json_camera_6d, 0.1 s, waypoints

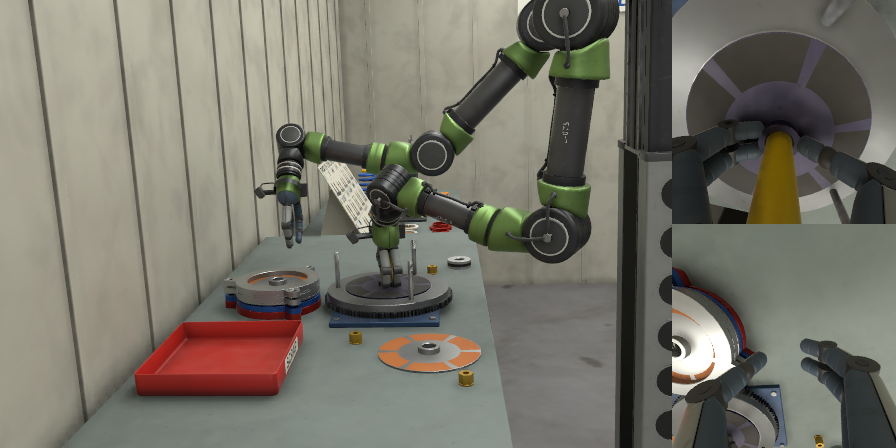R -106 36 1865, 5 98 17, 14 -17 98, 36, tips 0 -28 146, 12 26 147, -12 26 147. L 111 131 1678, 5 98 21, -13 -20 97, 31, tips 0 21 128, 12 -27 130, -12 -27 130. Base. Camera 519, -6 -98 -20
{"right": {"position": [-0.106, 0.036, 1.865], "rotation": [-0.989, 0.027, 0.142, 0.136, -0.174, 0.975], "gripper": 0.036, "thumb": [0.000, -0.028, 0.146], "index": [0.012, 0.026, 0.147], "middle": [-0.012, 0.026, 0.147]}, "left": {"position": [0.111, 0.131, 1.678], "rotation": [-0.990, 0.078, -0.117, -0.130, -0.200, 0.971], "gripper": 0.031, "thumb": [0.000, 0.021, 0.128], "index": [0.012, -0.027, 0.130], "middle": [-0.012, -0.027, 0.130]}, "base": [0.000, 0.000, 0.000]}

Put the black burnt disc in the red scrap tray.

{"right": {"position": [-0.106, 0.035, 1.865], "rotation": [-0.988, 0.025, 0.151, 0.144, -0.181, 0.973], "gripper": 0.037, "thumb": [0.000, -0.028, 0.146], "index": [0.012, 0.027, 0.147], "middle": [-0.012, 0.027, 0.147]}, "left": {"position": [0.111, 0.133, 1.679], "rotation": [-0.991, 0.075, -0.109, -0.122, -0.200, 0.972], "gripper": 0.016, "thumb": [0.000, 0.001, 0.114], "index": [0.012, -0.009, 0.122], "middle": [-0.012, -0.009, 0.122]}, "base": [0.000, 0.000, 0.000]}
